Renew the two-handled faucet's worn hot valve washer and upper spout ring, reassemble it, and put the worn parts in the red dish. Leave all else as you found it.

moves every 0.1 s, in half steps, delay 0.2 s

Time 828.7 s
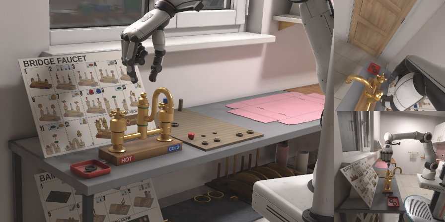C515 R486582644502600497417500444022t521537677i522598678m509561606r486557594l470556584e583510597

Rt500459498i508536498m499572560
Rt500469496i507524497m501569535
Ri507515497m503546509
Rm502521500
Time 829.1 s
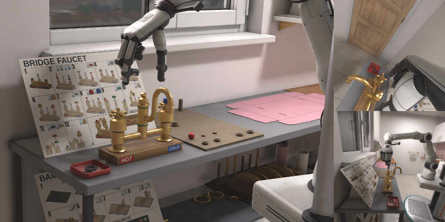C515 R486582644502600497417500444114t521493678i528640679m506617676r486557594l470556584e583510597

hold
R503498500t500502501i501497501m500497500
R508500506501504501500t500508502i500491501m500490500
R515500513501508501500t500512501i500489500m500488500
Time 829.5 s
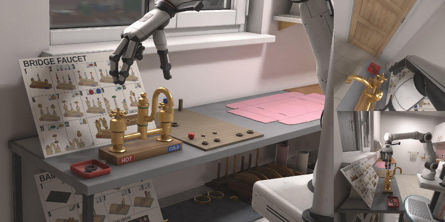C515 R486582644502600497417500444137t521484675i534647678m509648678r486557594l470556584e583510597

R525502524500514500500t500513501i500491499m500489500
R534506534500522500500i500491499m500488500
R542508543501528501500i500488500m500488500
R546506550501532501500t500503498i500488500m500488500
